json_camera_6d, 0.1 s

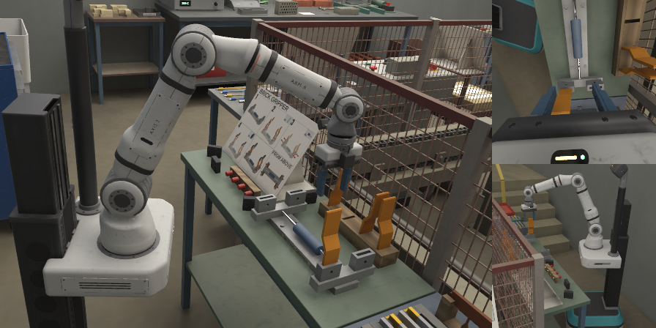R 220 63 1178, -7 90 43, 89 -14 44, 64. Base. Camera 1657, 9 -88 -46
{"arm": {"position": [0.220, 0.063, 1.178], "rotation": [-0.453, -0.418, 0.787, 0.888, -0.138, 0.438], "gripper": 0.064}, "base": [0.000, 0.000, 0.000]}

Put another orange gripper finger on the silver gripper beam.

{"arm": {"position": [0.272, 0.056, 1.206], "rotation": [-0.461, -0.413, 0.785, 0.885, -0.145, 0.443], "gripper": 0.064}, "base": [0.000, 0.000, 0.000]}
